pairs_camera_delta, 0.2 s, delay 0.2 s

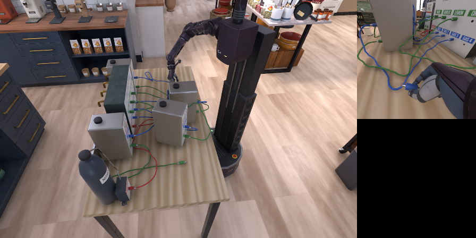R -13 -289 1561, 53 74 41, -54 67 -51, 4, tips 14 28 104, 14 50 106, 6 38 52, -9 35 47, -18 35 43. Base. Camera 1830, 0 -70 -71

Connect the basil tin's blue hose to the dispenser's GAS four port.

position x=-40 y=+5 z=-26 rotation rx=+9.1 ry=+15.3 rz=+13.2 grip=-4 thumb thumb_x=+2 thumb_y=+18 thumb_z=-7 index index_x=+3 index_y=-19 index_z=-8 middle middle_x=+0 middle_y=+0 middle_z=+0 ring ring_x=+0 ring_y=+0 ring_z=+0 little little_x=+0 little_y=-1 little_z=+0 | base forward=+0 left=+0 turn_left=+0.0
